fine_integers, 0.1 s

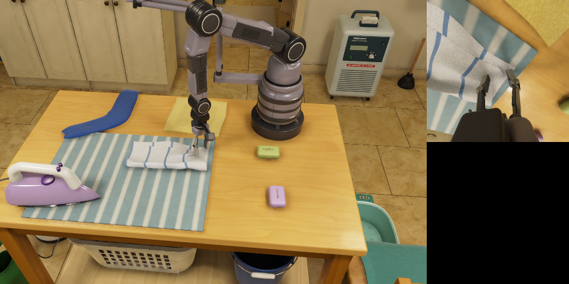R 197 -274 32, 0 0 -100, -72 69 1, 34. Camera 1193 -132 985, -73 -7 -68, -9 100 0
19725,-27445,3228,12265,-28909,-80,3448

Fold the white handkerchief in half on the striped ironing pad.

19853,-27536,2801,12276,-28922,-68,1851
